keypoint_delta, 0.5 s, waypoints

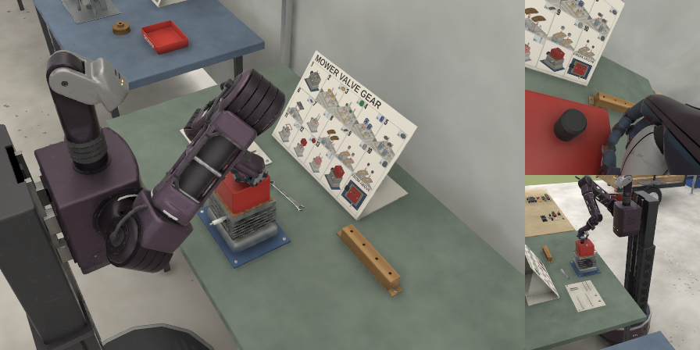R -20 872 858, 1 100 1, 100 -1 -5, 2, tips 14 28 90, 16 47 92, 5 37 53, -8 35 47, -18 35 43. Base. Camera 1080, 1 70 71, 100 -1 0

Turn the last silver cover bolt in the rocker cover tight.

R497500501514500512484500483t501507496i501491495m500500500r500499501l501499500 B500500500
